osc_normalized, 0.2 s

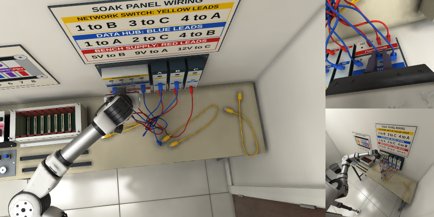R 820 -111 193, 47 -7 -88, 15 99 0, 15. Base. Camera 491 -165 1189, 24 -6 -97, -25 -97 0

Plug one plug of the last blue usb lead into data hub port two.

[0.036, -0.007, -0.001, 0.000, 0.000, 0.000, 1.00, 0.000, 0.000, 0.000]
